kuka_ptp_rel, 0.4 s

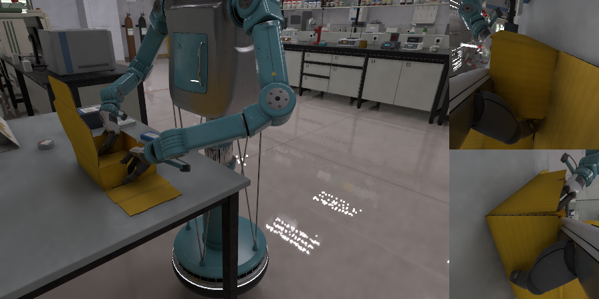R joints 14 39 -45 104 44 -32 -66, 431 -135 825, 63 0 -77, 1 100 0, 5, tips 15 37 124, 21 57 124, 4 58 124. L joints 21 36 -47 88 95 -31 -111, 447 107 819, 58 -27 -77, 15 96 -22, 0, tips 13 -38 124, 21 -52 126, 4 -53 125. Torso joints 383. Base. Camera 720 873 1247, -60 -69 -41, -75 66 -1

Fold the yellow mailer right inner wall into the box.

R: PTP_REL {A1 -1.62, A2 -0.39, A3 -0.14, A4 -1.34, A5 -2.29, A6 4.12, A7 -1.57}
R: GRIP(0.1)
R: SET_thumb({thumb_x 0.1, thumb_y 1.4, thumb_z -0.1})
L: PTP_REL {A1 0.10, A2 -0.05, A3 -0.04, A4 -0.05, A5 -0.07, A6 -0.03, A7 0.10}
L: GRIP(0.3)
